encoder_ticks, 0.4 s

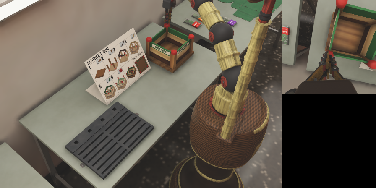R joints 40 54 13 44 0 69 133, 651 -524 1012, 0 0 -100, -11 99 0, 0. Torso joints 290. Base. Camera -118 1140 2306, 34 -57 -75, -86 -50 0
2506,2666,2191,2546,2047,2835,3566,0,290,0,0,2048

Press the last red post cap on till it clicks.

2505,2668,2194,2547,2047,2828,3566,0,290,0,0,2048
